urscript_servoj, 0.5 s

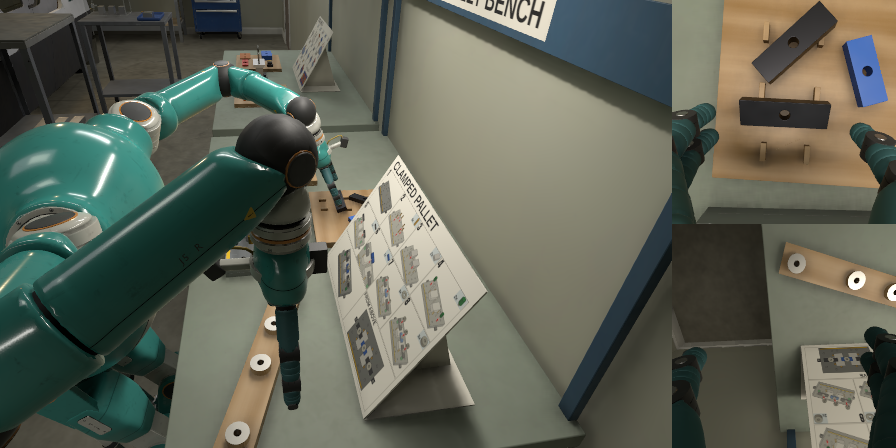R joints 120 110 -68 111 117 -111 -56, 362 -409 260, 0 0 -100, 0 100 0, 126, tips 0 -75 146, 12 74 147, -12 74 147. L joints 93 81 -66 116 -103 75 -31, 540 263 69, 37 -1 -93, -1 -100 0, 112, tips 0 65 146, 12 -64 147, -12 -64 147. Torso joints 417. Base. Camera 346 -761 663, 16 81 -56, 98 -17 3
servoj([2.0909, 1.9260, -1.1812, 1.9405, 2.0369, -1.9286, -0.9827]) # right
rq_move(0) # right
set_thumb([0.000, -0.075, 0.146]) # right
set_index([0.012, 0.074, 0.147]) # right
set_middle([-0.012, 0.074, 0.147]) # right
servoj([1.6274, 1.4199, -1.1575, 2.0188, -1.8039, 1.3038, -0.5440]) # left
rq_move(29) # left
set_thumb([0.000, 0.065, 0.146]) # left
set_index([0.012, -0.064, 0.147]) # left
set_middle([-0.012, -0.064, 0.147]) # left
set_torso([0.417])
set_base([0.000, 0.000, 0.0000])

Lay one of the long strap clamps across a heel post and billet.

servoj([1.5871, 1.3700, -1.1795, 1.9502, -1.8258, 1.2722, -0.5716]) # left
rq_move(59) # left
set_thumb([0.000, 0.058, 0.146]) # left
set_index([0.012, -0.056, 0.147]) # left
set_middle([-0.012, -0.054, 0.147]) # left
set_base([0.000, 0.000, 0.0001])
